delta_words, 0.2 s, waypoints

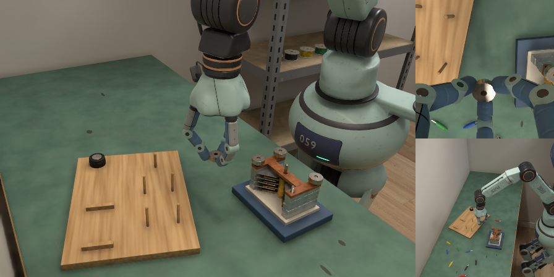R 28 365 556, 0 100 0, 100 0 -6, 18, tips 0 -18 146, 15 8 146, -14 8 146. Base. Camera 497, 2 52 86, 100 -3 0

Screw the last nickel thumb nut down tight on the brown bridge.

R right 64 near 16 ccw 28 tipright 1 close 15t500512494i486490492m515490491 B500500500
